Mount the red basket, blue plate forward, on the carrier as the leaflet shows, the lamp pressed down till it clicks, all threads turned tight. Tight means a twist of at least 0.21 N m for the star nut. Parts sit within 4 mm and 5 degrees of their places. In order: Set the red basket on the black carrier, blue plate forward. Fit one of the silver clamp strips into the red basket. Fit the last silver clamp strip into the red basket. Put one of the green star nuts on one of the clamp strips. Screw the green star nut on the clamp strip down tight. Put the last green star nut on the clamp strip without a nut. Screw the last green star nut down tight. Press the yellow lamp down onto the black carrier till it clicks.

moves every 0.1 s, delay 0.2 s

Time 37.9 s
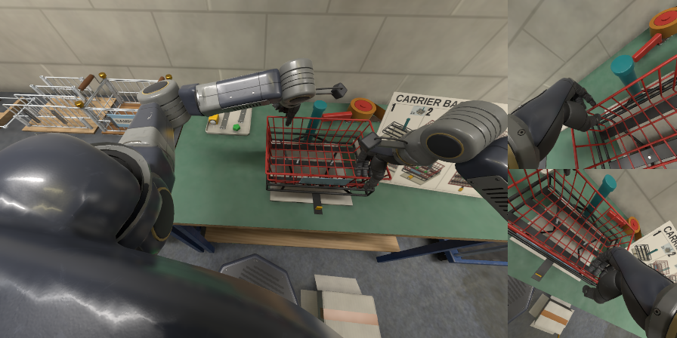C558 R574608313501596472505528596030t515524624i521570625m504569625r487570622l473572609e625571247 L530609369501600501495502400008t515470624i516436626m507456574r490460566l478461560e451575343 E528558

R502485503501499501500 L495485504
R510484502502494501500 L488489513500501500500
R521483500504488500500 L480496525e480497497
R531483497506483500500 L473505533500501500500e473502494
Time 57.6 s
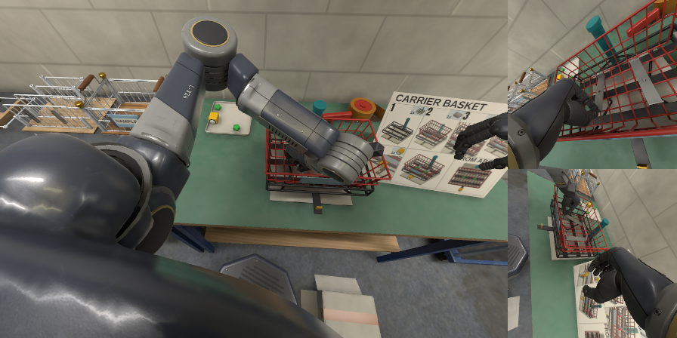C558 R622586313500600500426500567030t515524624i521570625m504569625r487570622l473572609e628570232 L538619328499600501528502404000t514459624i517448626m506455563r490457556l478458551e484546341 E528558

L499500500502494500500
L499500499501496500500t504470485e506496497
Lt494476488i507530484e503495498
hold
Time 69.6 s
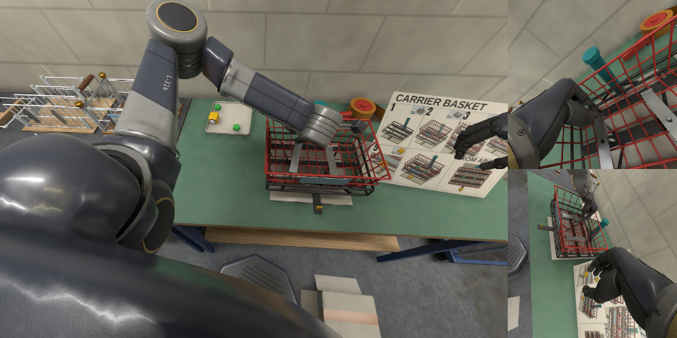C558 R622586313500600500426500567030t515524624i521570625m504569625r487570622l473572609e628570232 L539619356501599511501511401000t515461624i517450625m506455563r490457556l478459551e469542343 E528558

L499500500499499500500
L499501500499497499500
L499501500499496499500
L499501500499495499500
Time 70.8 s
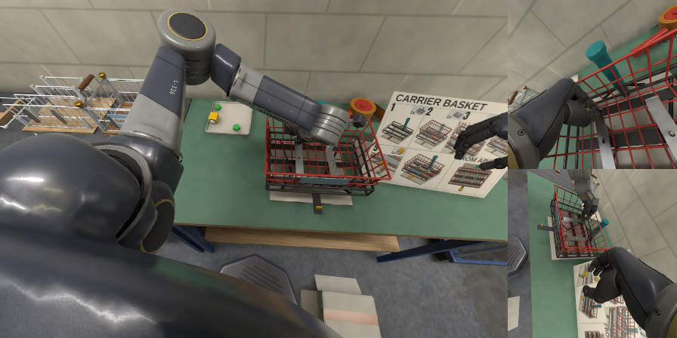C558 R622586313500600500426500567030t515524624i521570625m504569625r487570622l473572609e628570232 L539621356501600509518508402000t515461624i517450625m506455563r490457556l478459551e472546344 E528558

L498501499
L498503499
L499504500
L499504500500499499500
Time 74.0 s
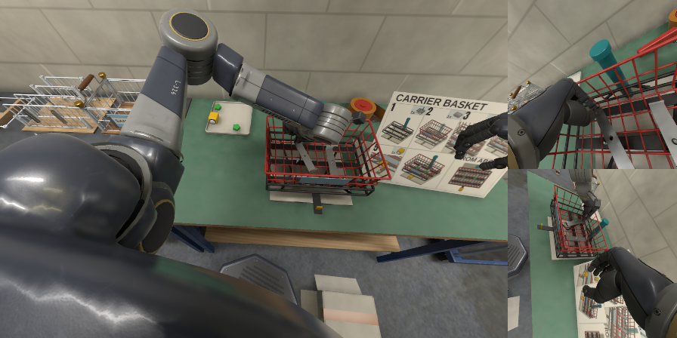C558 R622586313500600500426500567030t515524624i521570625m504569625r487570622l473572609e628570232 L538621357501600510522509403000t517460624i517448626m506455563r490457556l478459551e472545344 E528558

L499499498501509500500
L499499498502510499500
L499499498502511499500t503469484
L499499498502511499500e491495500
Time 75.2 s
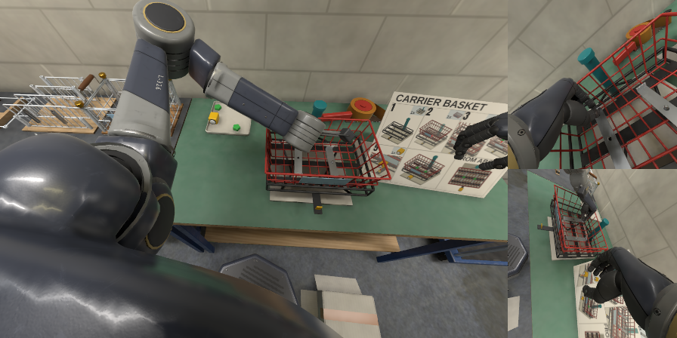C558 R622586313500600500426500567030t515524624i521570625m504569625r487570622l473572609e628570232 L539620356507599515484516402000t516460624i517448626m506455563r490457556l478459551e463542344 E528558

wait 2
L500500499
L501500499
L501500499
L500500499
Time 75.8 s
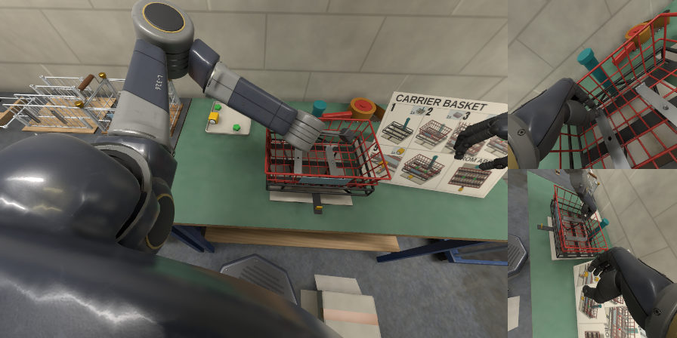C558 R622586313500600500426500567030t515524624i521570625m504569625r487570622l473572609e628570232 L540621356507599514484515402000t516460624i517448626m506455563r490457556l478459551e463542344 E528558

L499501499
L498502499
L499503499e503500500
L499503499
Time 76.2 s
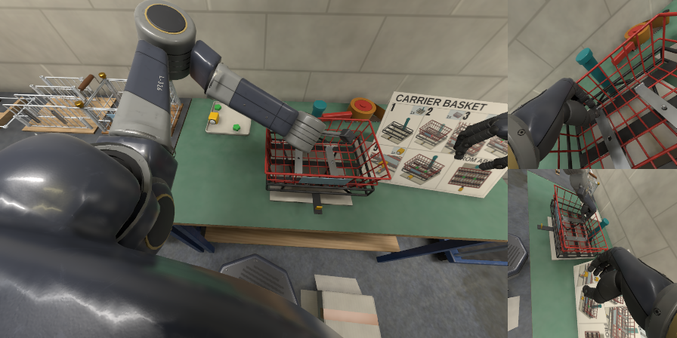C558 R622586313500600500426500567030t515524624i521570625m504569625r487570622l473572609e628570232 L540621356507599514484515402000t516460624i517448626m506455563r490457556l478459551e464543344 E528558

L499502499
L498503500t502469484i506531483
L498506500
L498508501
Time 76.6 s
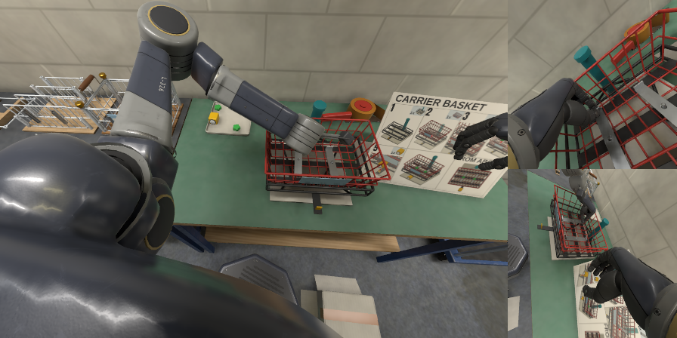C558 R622586313500600500426500567030t515524624i521570625m504569625r487570622l473572609e628570232 L540623356507599514484515402000t516460624i517448626m506455563r490457556l478459551e464544344 E528558

L498509501
L497509501
L497505501501501500500
L498501500
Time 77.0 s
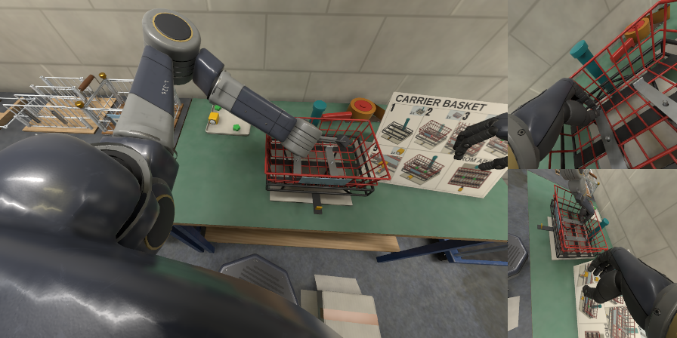C558 R622586313500600500426500567030t515524624i521570625m504569625r487570622l473572609e628570232 L540627356507599514484515402000t516459624i517448626m506455563r490457556l478459551e464547345 E528558

hold
hold
Lt505459473i510544469m500500501r500500501e497506501
Lt507452464i512550459e493519502
Lt508452463i513550458e486532503
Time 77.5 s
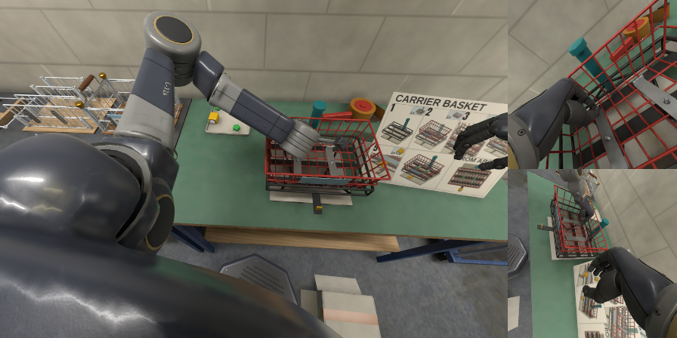C558 R622586313500600500426500567030t515524624i521570625m504569625r487570622l473572609e628571232 L539628356507599515483516403000t516459624i517448626m506455563r490457556l478459551e464548345 E528558

Re500499502 Lt507453464i513552456r500499499e486538501
Lt507455466m500500499e488537499
Lt507456467i514554455e489536497
Le491539494
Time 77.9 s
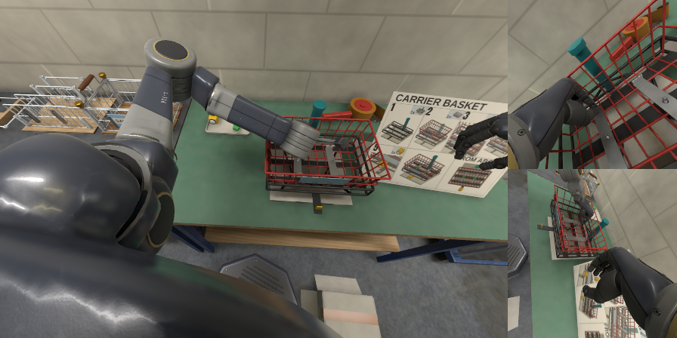C558 R622586313500600500426500567030t515524624i521570625m504569625r487570622l473572609e628570232 L540628356507599515483516403000t516455622i516445626m506455564r490457556l478459551e458563345 E528558

Lt504465478i510546470e493535493
L498499501503499500500t501487495i503518494
L499499501506499499500t500501500i500499500
L499499500507500499500t500501499i500497500
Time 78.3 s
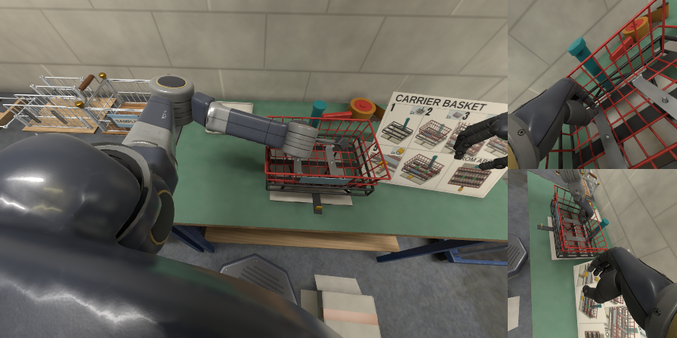C558 R622586313500600500426500567030t515524624i521570625m504569625r487570622l473572609e628570232 L539628356507599515484516403000t516456623i516445626m506455563r490457556l478459551e456576343 E528558

L499499499506501499500t500501499i499495500
L499496498t500501499i499495500
L498492497501500500500t500512500i499488499m500502504r500502504l500500503
L497487496t499519501i499488499m500501507l500501503
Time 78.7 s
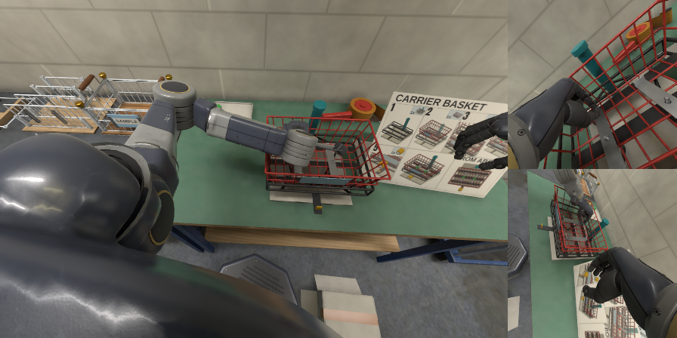C558 R622586313500600500426500567030t515524624i521570625m504569625r487570622l473572609e628570232 L539627356508597524484525405000t516460623i516442626m506455563r490457556l478459551e456576343 E528558

L495482495500502500500t499514501m500501505r500502507l501502506
L487474495499505501500i500497500r500501504l500501504
L478466496498508501500m500500505r500500504l500500503
L471462502496511501500r500500502l500500502e454476495
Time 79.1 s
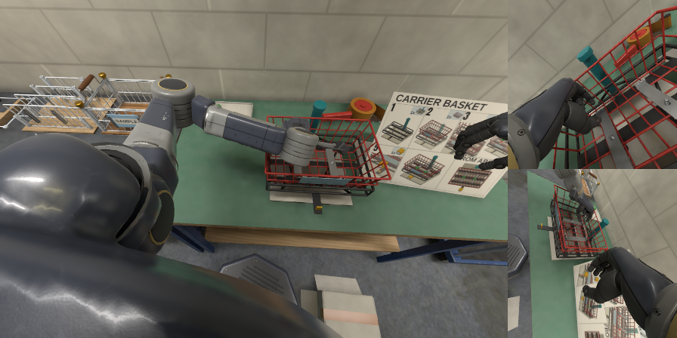C558 R622586313500600500426500567030t515524624i521570625m504569625r487570622l473572609e628570232 L538620355508597524482525405017t515476624i515430625m507457568r490459561l478460556e453572343 E528558

L466461511496514501500m500500505r500500502e444473487
L464466520496515502500r500500502
L464473527495515503500l501500501
L467485529496515502500r500501501
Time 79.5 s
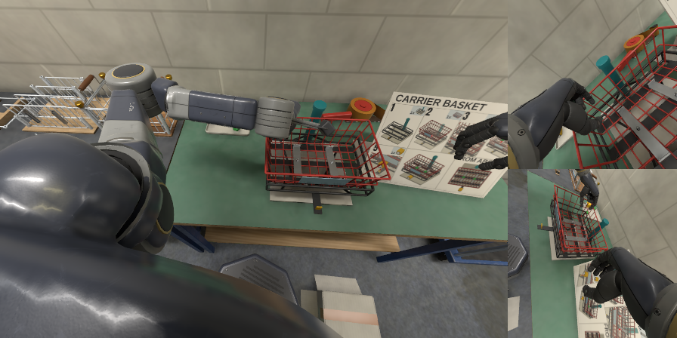C558 R622587313500600500426500567030t515524624i521570625m504569625r487570622l473572609e628571232 L525605358509598518464520409017t515476624i515431626m507457573r490459564l478460558e429563338 E528558

L472496526497513502500
L480503519498509502500l500501501e480501486
L488505512499506501500e489501492
L494503505
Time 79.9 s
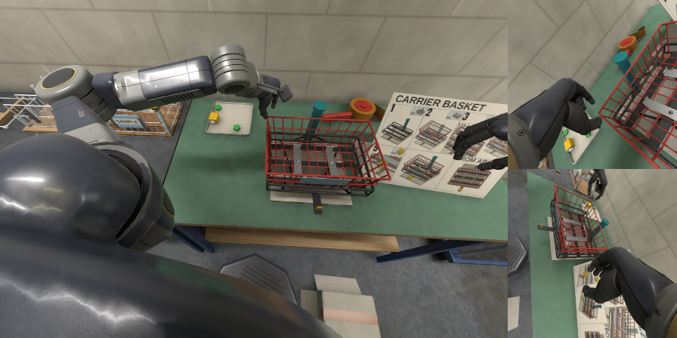C558 R622586313500600500426500567030t515524624i521570625m504569625r487570622l473572609e629571232 L512599369509599510446513417017t515476624i515431626m507457574r490460566l479460559e415561329 E528558

hold
L499500498500500500500
hold
hold
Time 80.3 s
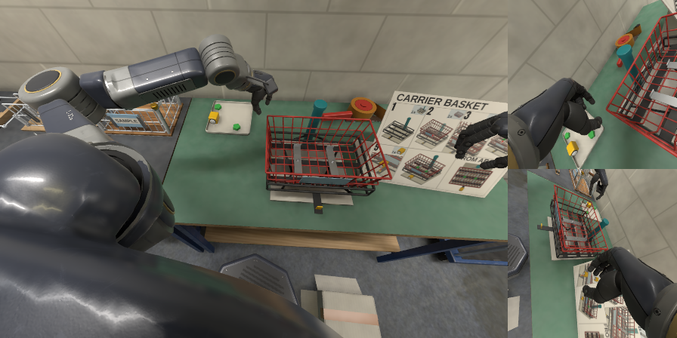C558 R622585313500600500426500567030t515524624i521570625m504569625r487570622l473572609e629570232 L510600371509599509443512419017t515476624i515431626m507457574r490460566l479461560e413561327 E528558

Lt500503501i500495501m499500504
Lt500514503i500483502m499497521
Lt500527501i503474501m498476542
Lt500531498i506472498m499445545
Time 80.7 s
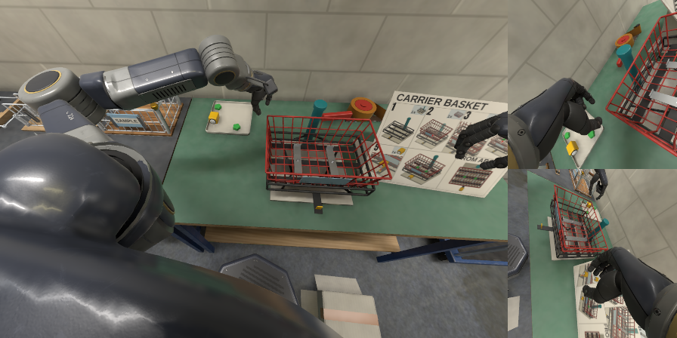C558 R622586313500600500426500567030t515524624i521570625m504569625r487570622l473572609e629570232 L510600371509599509443512419024t515481625i515424627m506457580r490460566l479461560e413561327 E528558

Lt501523496i506480496m500444529
Li506489497m502463508
Lt500504499m502482500
hold
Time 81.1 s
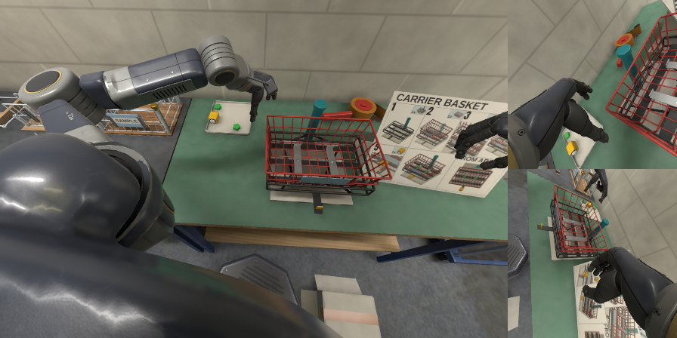C558 R622586313500600500426500567030t515524624i521570625m504569625r487570622l473572609e629570232 L510600371509599509443512419096t515511623i522396624m505401626r490460566l479461560e413561327 E528558

hold
Lm500499500
L499500500t500496501i500508501m500504500
L496505503500502500500t500489501i500516501m500512500
L492512507499504501500i500515501m500512500
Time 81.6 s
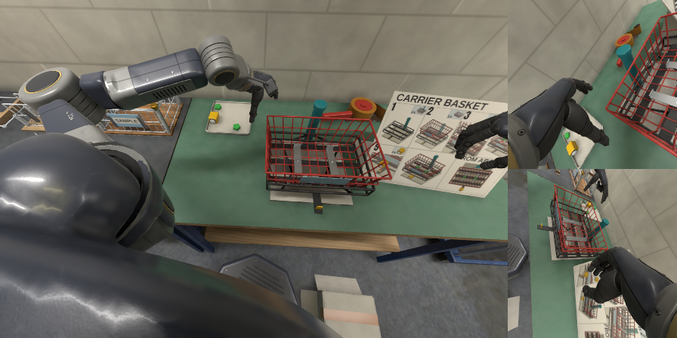C558 R622586313500600500426500567030t515524624i521570625m504569625r487570622l473572609e629570232 L510600371509599509443512419096t515511623i524396624m506394625r490460566l479461560e413561327 E528558

L486519513499506501500t500487500i500513500m500512500
L481526519499509502500t500488500i500513500m500512500
L478533522498511502500t500487500i500512500m500512500e494513492
L476536525498511502500t500488500i500505500m500512500
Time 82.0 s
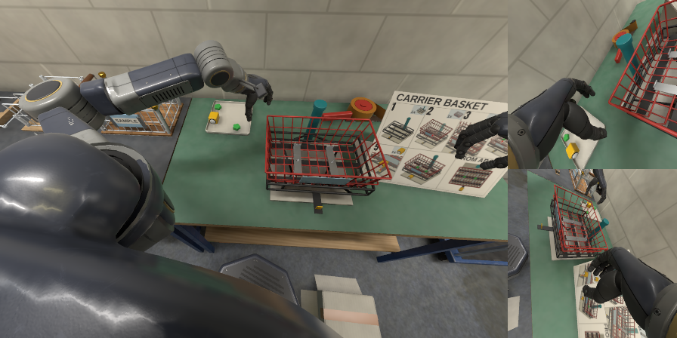C558 R622586313500600500426500567030t515524624i521570625m504569625r487570622l473572609e629570232 L504608377507600506435509425068t515496624i524415625m506410625r490460566l479461560e410566324 E528558

L474537526498512503500t500495500i500503500m500505500
L474538525499513503500t500497500m500505500
L476538525499512503500t500498500i500502500m500502500
L477537524499511503500t501486498i499508499m500508498r500499498l500499498
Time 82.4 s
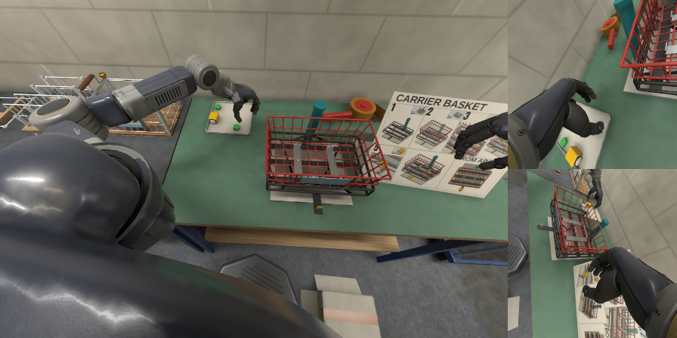C558 R622586313500600500426500567030t515524624i521570625m504569625r487570622l473572609e629570232 L493626389504600502422504438050t515486624i524422625m506420625r490460566l479461560e410575322 E528558

L480534520500510503500t500497500i500502500m500502500r499500500l500499500e514516506
L484530515500508502500t500501500i500498500m500499500r500500501e513512506
L490522508500505501500m500497501l500500501
L495514503501502501500
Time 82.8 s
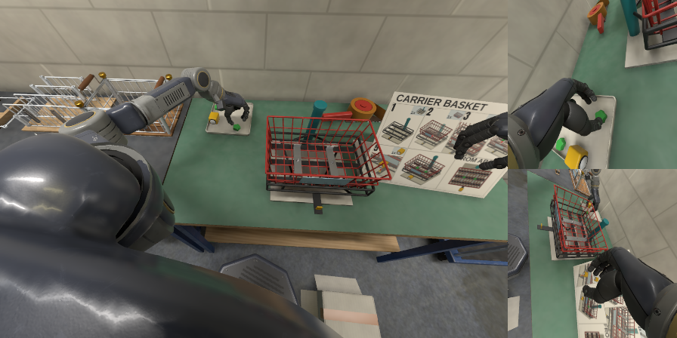C558 R622586313500600500426500567030t515524624i521570625m504569625r487570622l473572609e629570232 L484641398501600499414500450040t515481624i523425625m506424625r490460565l478460559e416582324 E528558

L499506500
hold
hold
hold
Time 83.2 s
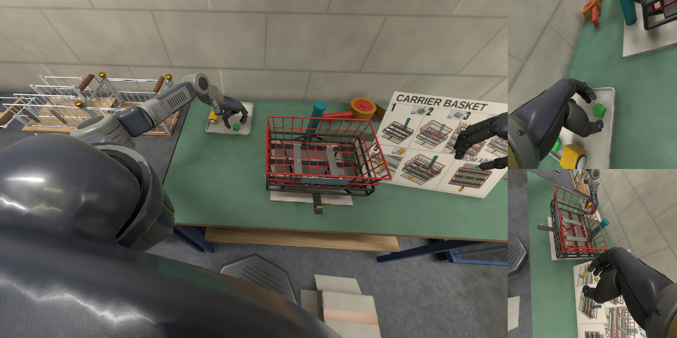C558 R622586313500600500426500567030t515524624i521570625m504569625r487570622l473572609e629570232 L483645399500600500413500451045t515483624i524423625m506423625r490460566l478461560e417584324 E528558

hold
L500500499
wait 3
L500503498t500491500i500508500m500508500
L499508498t500488500i500511500m500512500
L499510498t500488500i500512500m500512500
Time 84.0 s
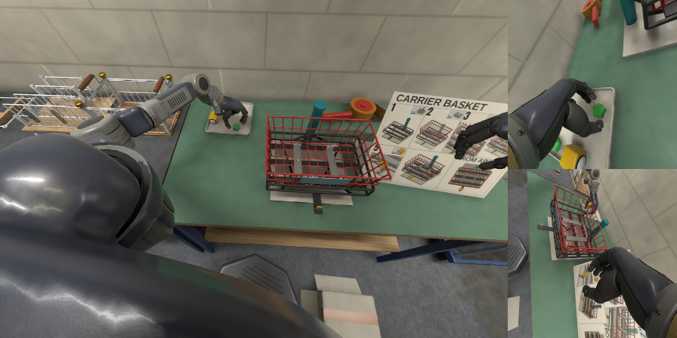C558 R622586313500600500426500567030t515524624i521570625m504569625r487570622l473572609e629570232 L483646399500600500413500451045t515483624i524423625m506423625r490460566l478461560e417585324 E528558

L500508499t500490500i500511500m500510500
L500504499t501498499i500500499m500501499r500500499
Lt501491497i499501499m500502498r500500497l501500498
Lt502484495i499504498m500504497
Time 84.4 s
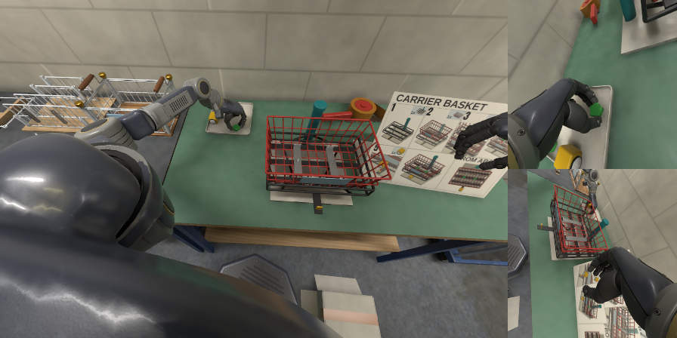C558 R622586313500600500426500567030t515524624i521570625m504569625r487570622l473572609e629570232 L483649399500600500413500451025t515474625i524434626m506435626r490460566l478461560e418587324 E528558

Lm500506498r500500497l501500497
Lt501485496i499508498m500508497r500500497
Li499509498l501500498
Lr500500497l500500498
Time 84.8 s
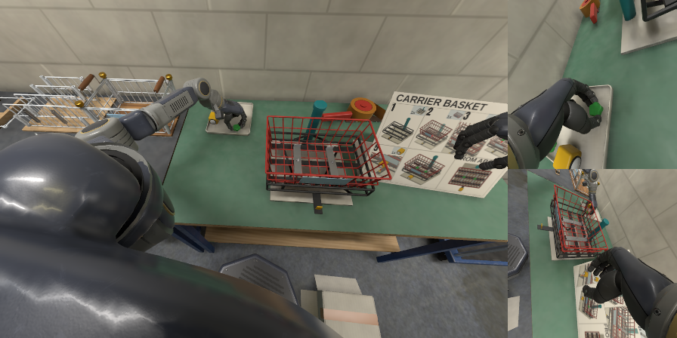C558 R622586313500600500426500567030t515524624i521570625m504569625r487570622l473572609e629570232 L483649399500600500413500451024t515472624i524432625m506433625r490460563l479460557e418587324 E528558

L500499499r500500497l500500498
L501492498
L503483497500501500500i498507498m499507498r499499497l500499498
L510472494e497485505
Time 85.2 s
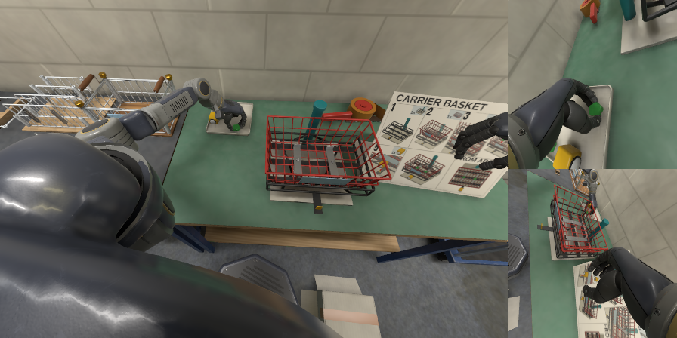C558 R622586313500600500426500567030t515524624i521570625m504569625r487570622l473572609e629570232 L483649399500600500413500451023t515472624i524433625m507434624r491460560l479460555e418586324 E528558

L518465490e498481507
L525461486500501500500i499508498r500499499l500499498e500480508
L531459484e503477511
L533459483500501500500e506477512
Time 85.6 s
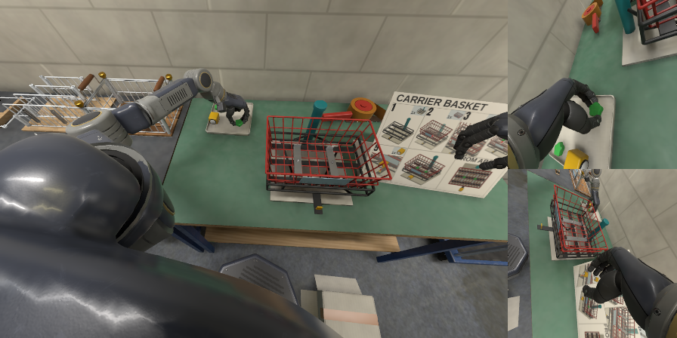C558 R622586313500600500426500567030t515524624i521570625m504569625r487570622l473572609e629570232 L489637396500600500412500452023t515472624i524433625m506434625r490459557l478459553e416579326 E528558

L533459482r500499499e508477512
L533460481500501499500e511476513
L533461481500502499500e513476513
L534462480e516478513
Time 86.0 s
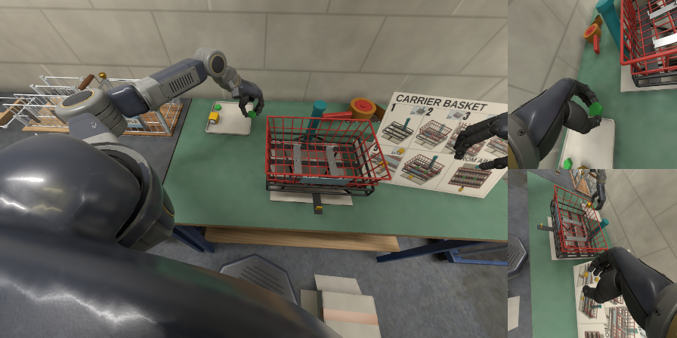C558 R622586313500600500426500567030t515524624i521570625m504569625r487570622l473572609e628570232 L504619388500600500412500453023t515472624i524433625m506434625r490458556l478459551e419568331 E528558

L535464477499501500500e520477514
L536469474500502500500e521478513
L538475470e521481511
L539484466500501499500e524485511
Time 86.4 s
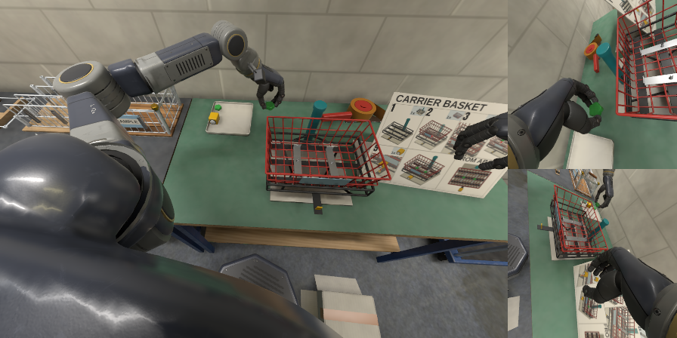C558 R622586313500600500426500567030t515524624i521570625m504569625r487570622l473572609e629570232 L519602379500600500411500455023t515472624i524433625m506434625r490458556l478459551e426557336 E528558

L538495464499501500500e527490511
L538505463500502500500e530495511
L538513464e530499510
L536520466500501499500e533503509
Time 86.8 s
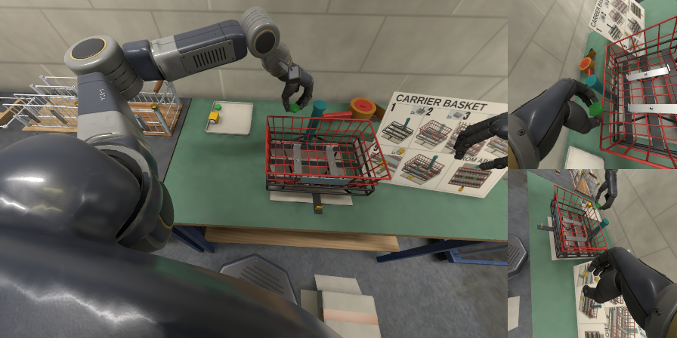C558 R622586313500600500426500567030t515524624i521570625m504569625r487570622l473572609e628570232 L537597365500600500410500457023t515472624i524433625m506434625r490458556l478459551e437552341 E528558

L536524468500501499500e535506508
L535526469500501500500
L534528471500502500500
L529527475
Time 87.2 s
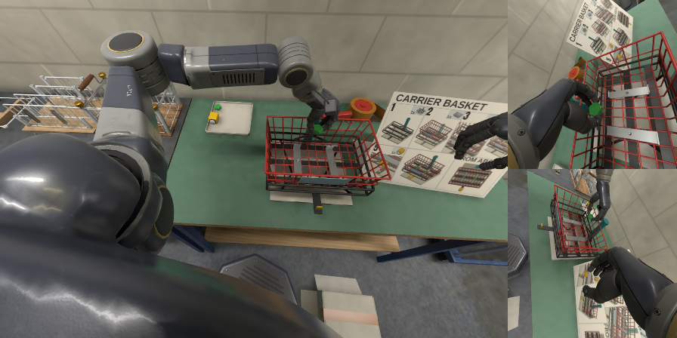C558 R622586313500600500426500567030t515524624i521570625m504569625r487570622l473572609e628570232 L554607350500600500409500459023t515472624i524433625m506434625r490458556l478459551e453554345 E528558

L521526480e527512500
L512521488
L504514495
L500507498
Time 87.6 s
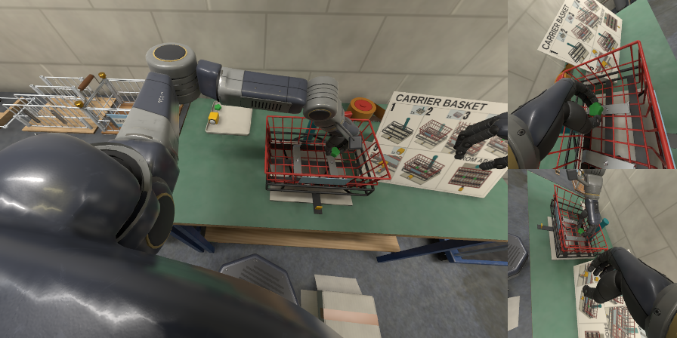C558 R622586313500600500426500567030t515524624i521570625m504569625r487570622l473572609e628570232 L565619340500600500408500460023t515472624i524433625m506434625r490458556l478459551e464560345 E528558

hold
hold
hold
hold
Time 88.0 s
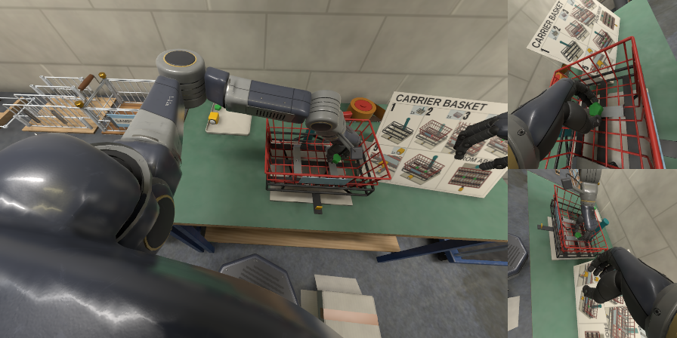C558 R622586313500600500426500567030t515524624i521570625m504569625r487570622l473572609e628570232 L566622340500600500408500460023t515472624i524433625m506434625r490458556l478459551e465561345 E528558

hold
L498499500
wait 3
L499501500
L499503501499500501500
L499504502499500502500
L499504501
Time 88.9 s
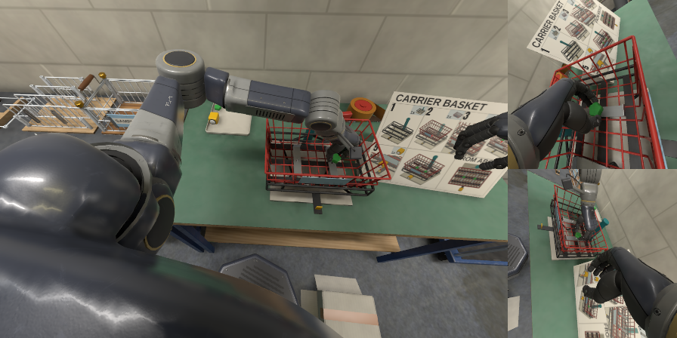C558 R622586313500600500426500567030t515524624i521570625m504569625r487570622l473572609e628570232 L566623340499600499408499460023t515472624i524433625m506434625r490458556l478459551e465561345 E528558

L499504499
L499503499
L499502499
L499502499
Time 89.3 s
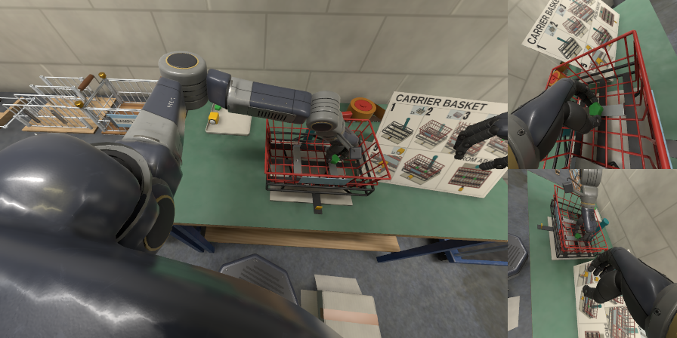C558 R622586313500600500426500567030t515524624i521570625m504569625r487570622l473572609e628570232 L566625340498600499408498460023t515472624i524433625m506434625r490458556l478459551e466562345 E528558

L499502499
L498502500
L498501499
L498502499
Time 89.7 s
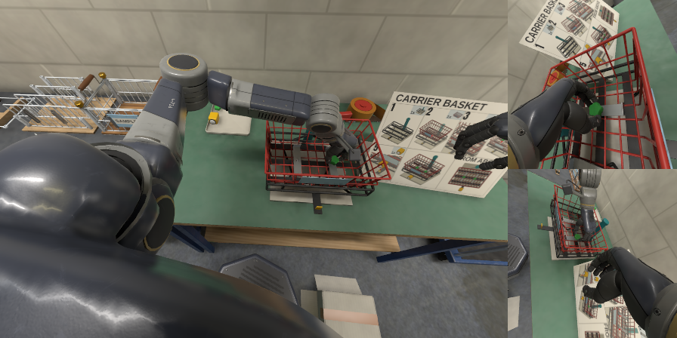C558 R622586313500600500426500567030t515524624i521570625m504569625r487570622l473572609e628570232 L566626340498600499408498460023t515472624i524433625m506434625r490458556l478459551e466563345 E528558

L499503499t500485496i498509497m501506498r500499500
L499503499
L499499500500500500500
hold
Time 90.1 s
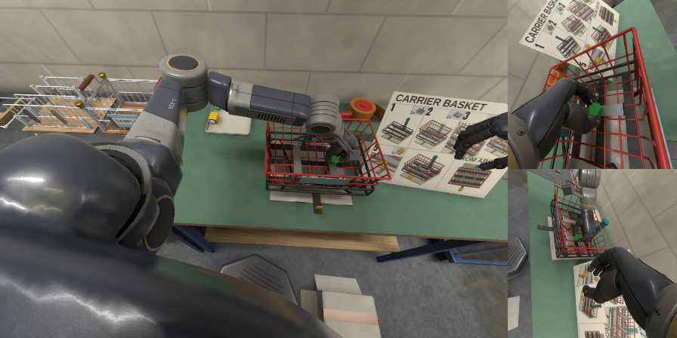C558 R622586313500600500426500567030t515524624i521570625m504569625r487570622l473572609e628570232 L567626340499600499408499460023t514473624i523434625m506434625r490457556l478459551e466563345 E528558

hold
hold
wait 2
L498500499500508500500
L498500499500515500500
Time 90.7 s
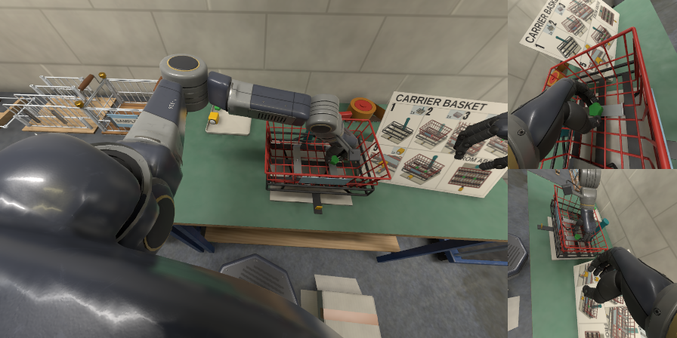C558 R622586313500600500426500567030t515524624i521570625m504569625r487570622l473572609e628570232 L567626340499600499408498460023t514473624i523434624m506434625r490457556l478459551e466563345 E528558

L499500499500517500500
L499500499500516499500
L499500500500510499500e498501500
hold
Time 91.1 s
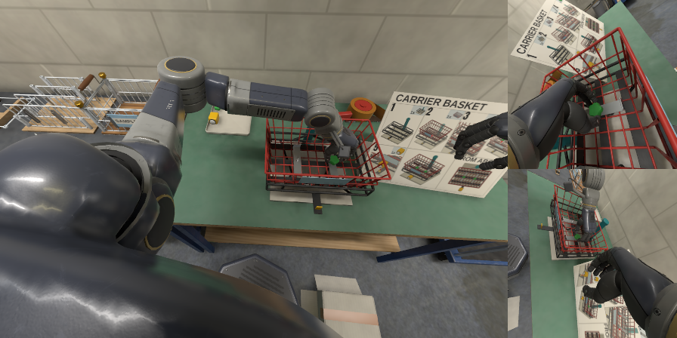C558 R622586313500600500426500567030t515524624i521570625m504569625r487570622l473572609e628570232 L567626340499600500401499483023t514473624i523434624m506434625r490457556l478459551e464565345 E528558

hold
Lt501488497i499506499m500504499
Lt500496499i500502500m500501500
Lt500501500i500499500m500499500
L499500499t500502500i500498500m500498500
Lt500502500i500497500m500497500
hold
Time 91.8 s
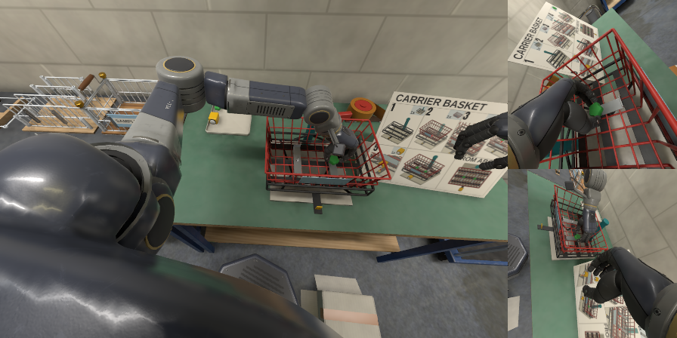C558 R622586313500600500426500567030t515524624i521570625m504569625r487570622l473572609e628570232 L567626341499600500401499486026t514474624i524433625m506433625r490457556l478459551e464564345 E528558

L499499499500501500500t500501500i500499500
L498500499500504500500i500501500
L498501499500508499500t500501500i500501500m500499500r500501502l500500502
L498500499500509499500t501501500i500499500r500502506l500501503
